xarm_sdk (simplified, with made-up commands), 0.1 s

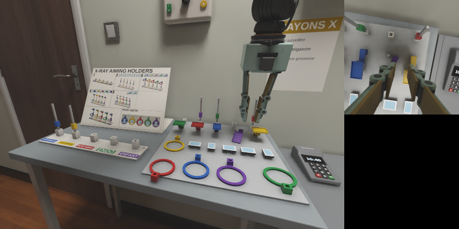R 745 -504 101, 13 3 -99, 4 -100 -2, 30. Camera 135 -400 284, 90 30 -31, 31 -95 -1
arm.set_servo_cartesian([745.0, -503.6, 100.5, -178.8, -7.2, 2.4])
arm.set_gripper_position(144)

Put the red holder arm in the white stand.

arm.set_servo_cartesian([783.0, -524.9, 94.5, -179.9, -8.1, 2.4])
